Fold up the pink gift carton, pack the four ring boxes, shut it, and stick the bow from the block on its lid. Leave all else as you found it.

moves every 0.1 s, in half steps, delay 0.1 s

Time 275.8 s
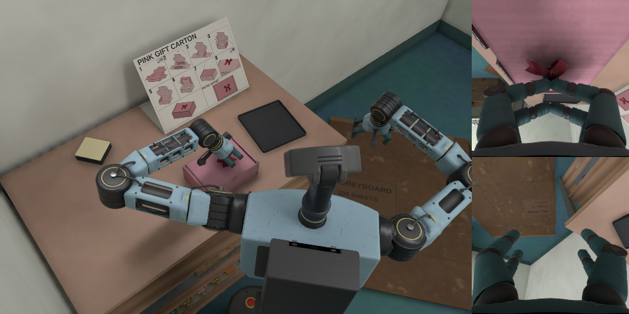C552 R619781492509594533403500526091t518446631i519554631m481554631r481446631e664744417 L501795479539586531439500579000t519507609i519494609m481494608r481505608e425740408

L500510500
L499520502
L499524502
L499520502
L498512499
hold
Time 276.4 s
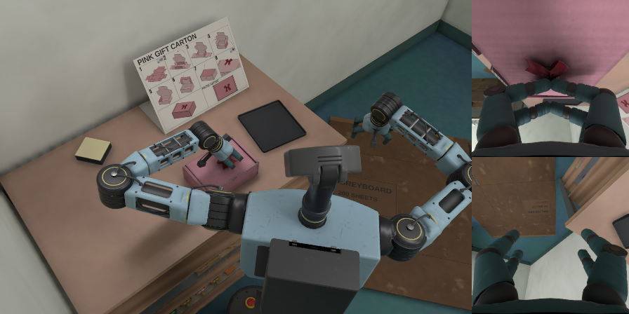C552 R619781492509594533403500526091t518446631i519554631m481554631r481446631e664744417 L501798479540586531439500579000t519507608i519493608m481494608r481505608e425741409

hold
L499506497498500499500
hold
hold
hold
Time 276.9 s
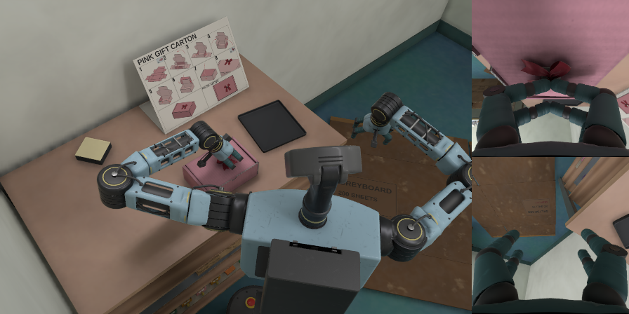C552 R619781492509594533403500526091t518446631i519554631m481554631r481446631e664744417 L501798479539587531439500579000t519507608i519493608m481494608r481505608e425741409

L498500499500500500500
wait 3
L501500498
hold
hold
Lm500505496r500495496
Lm500504496r500496496
L501500498t500496498i500506496m500503497r500497497
Lt500499499i500502498m500500499r500500499
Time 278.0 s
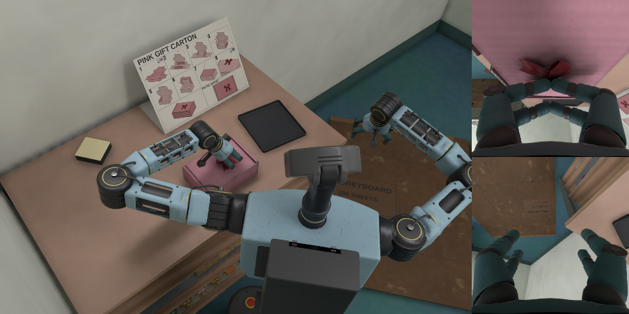C552 R619781492509594533403500526091t518446631i519554631m481554631r481446631e664744418 L501798479539587531439500579000t519508609i519493609m481494608r481505608e425741409

Lt500501500i500499500m500497500r500503500
Lt500503500i500497500m500495500r500505500
Lt500505500i500495500m500494500r500506500
Lt500513500i500483500m500484501r500516501
Lt500519500r500515501
